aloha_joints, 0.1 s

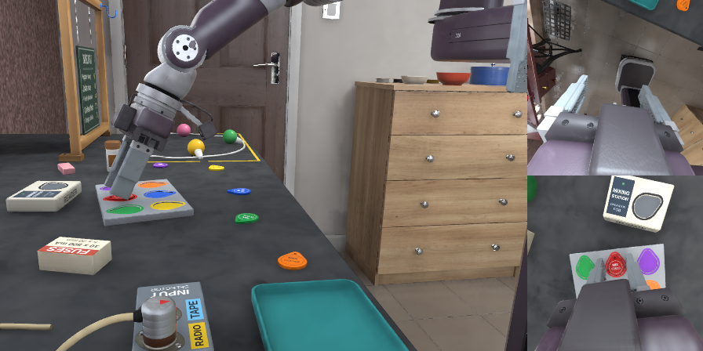R joints -5 94 -1 32 5 28 -9, 716 -120 31, 45 8 -89, 17 -99 -1, 39. L joints 18 18 22 117 0 23 -18, 361 288 203, 0 0 -100, 0 -100 0, 94. Torso joints 790. Camera 704 541 207, -30 -92 -24, -95 31 2
[0.320, 0.313, 0.389, 2.040, 0.002, 0.400, -0.322, 1.00, -0.090, 1.637, -0.010, 0.560, 0.093, 0.483, -0.153, 0.41, 0.790]

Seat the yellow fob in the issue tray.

[0.320, 0.312, 0.389, 2.041, 0.001, 0.399, -0.321, 1.00, -0.065, 1.498, 0.074, 0.692, 0.157, 0.436, -0.337, 0.41, 0.790]
